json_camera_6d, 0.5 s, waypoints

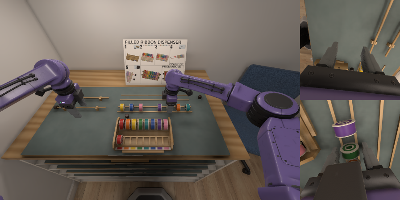R 110 39 704, 0 66 75, 0 -75 66, 57. L -322 44 560, 0 66 75, 0 -75 66, 57. Base. Camera 593, 0 -66 -75
{"right": {"position": [0.110, 0.039, 0.704], "rotation": [-1.000, -0.002, 0.005, 0.005, -0.747, 0.665], "gripper": 0.057}, "left": {"position": [-0.322, 0.044, 0.560], "rotation": [-1.000, 0.003, 0.003, 0.000, -0.749, 0.663], "gripper": 0.057}, "base": [0.000, 0.000, 0.000]}

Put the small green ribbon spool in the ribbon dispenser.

{"right": {"position": [0.110, 0.041, 0.704], "rotation": [-1.000, -0.002, 0.005, 0.005, -0.747, 0.665], "gripper": 0.017}, "left": {"position": [-0.323, 0.044, 0.560], "rotation": [-1.000, 0.003, 0.003, 0.000, -0.749, 0.663], "gripper": 0.057}, "base": [0.000, 0.000, 0.000]}
